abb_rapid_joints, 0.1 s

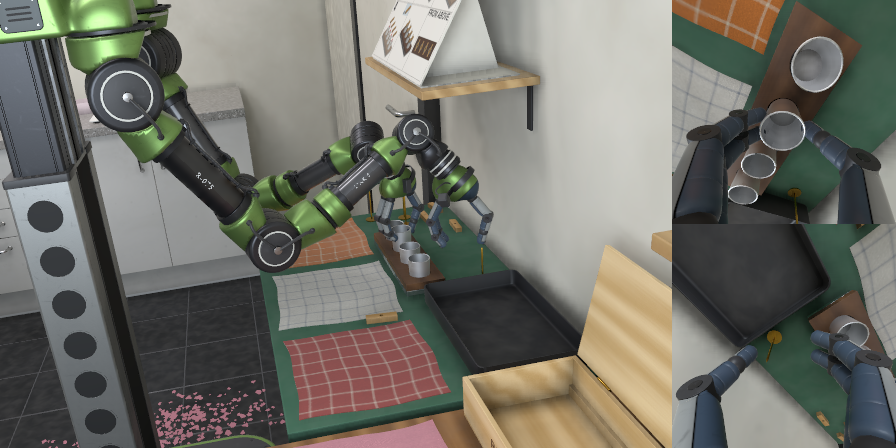R joints -11 27 95 -26 -85 -144, 669 -154 124, 9 0 -100, -86 50 -7, 59, tips 0 -38 145, 12 37 147, -12 37 147. L joints -24 20 98 -28 -88 -140, 592 50 74, 0 0 -100, 93 38 0, 38, tips 0 28 145, 12 -27 146, -12 -28 147. Torso joints 568. Base. Camera 260 -1405 695, 12 92 -37, 98 -16 -10
T_ROB_R: MoveAbsJ [-11.4,27.2,94.6,-25.9,-85.0,-144.1], vmax, fine, tool0;
T_ROB_R: g_MoveTo 58.8;
T_ROB_R: Set_thumb [0.0,-38.5,145.3];
T_ROB_R: Set_index [11.5,37.5,146.8];
T_ROB_R: Set_middle [-11.5,37.3,146.6];
T_ROB_L: MoveAbsJ [-24.1,20.1,97.8,-27.9,-87.8,-140.1], vmax, fine, tool0;
T_ROB_L: g_MoveTo 38.0;
T_ROB_L: Set_thumb [0.0,27.7,145.2];
T_ROB_L: Set_index [11.5,-27.3,146.3];
T_ROB_L: Set_middle [-11.5,-27.5,146.6];
Set_torso [568.5];
Set_base [0.0,0.0,0.0];

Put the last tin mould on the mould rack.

T_ROB_R: g_MoveTo 59.5;
T_ROB_R: Set_thumb [0.0,-39.1,145.3];
T_ROB_R: Set_index [11.5,37.8,146.9];
T_ROB_R: Set_middle [-11.5,37.6,146.6];
T_ROB_L: MoveAbsJ [-24.0,19.8,97.3,-27.9,-87.0,-139.8], vmax, fine, tool0;
T_ROB_L: g_MoveTo 23.3;
T_ROB_L: Set_thumb [0.0,18.9,143.4];
T_ROB_L: Set_index [11.5,-20.6,144.7];
T_ROB_L: Set_middle [-11.5,-19.6,144.7];
Set_base [-0.1,-0.1,0.0];
